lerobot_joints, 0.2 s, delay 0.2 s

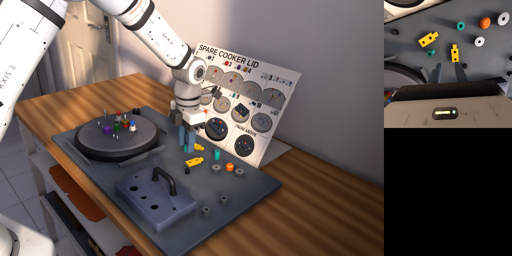R joints 18 35 100 1 45 13, 582 -165 72, 0 1 -100, -52 -85 -1, 33. Torso joints 502. Base. Camera -113 -517 557, 79 38 -48, 45 -89 3
{"j1.pos": 17.8, "j2.pos": 34.8, "j3.pos": 100.0, "j4.pos": 0.9, "j5.pos": 45.4, "j6.pos": 12.9, "grip.pos": 30, "t1.pos": 502.2, "forward.pos": 0.0, "left.pos": 0.0, "turn_left.pos": 0.0}

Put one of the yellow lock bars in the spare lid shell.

{"j1.pos": 20.1, "j2.pos": 37.2, "j3.pos": 99.3, "j4.pos": 0.3, "j5.pos": 43.6, "j6.pos": 10.1, "grip.pos": 30, "t1.pos": 502.2, "forward.pos": 0.1, "left.pos": 0.0, "turn_left.pos": 0.0}
